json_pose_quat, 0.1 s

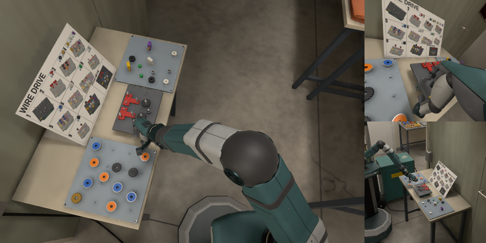R 446 458 951, -12 27 -96, 90 44 1, 29, tips 16 16 107, 16 78 108, 6 44 74. Base. Camera 138 330 1827, 39 -5 -92, -2 -100 5
{"arm": {"position": [0.446, 0.458, 0.951], "rotation": [0.123, -0.523, -0.839, -0.085], "gripper": 0.029, "thumb": [0.016, 0.016, 0.107], "index": [0.016, 0.078, 0.108], "middle": [0.006, 0.044, 0.074]}, "base": [0.000, 0.000, 0.000]}

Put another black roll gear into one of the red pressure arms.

{"arm": {"position": [0.399, 0.461, 0.937], "rotation": [0.123, -0.490, -0.860, -0.075], "gripper": 0.030}}
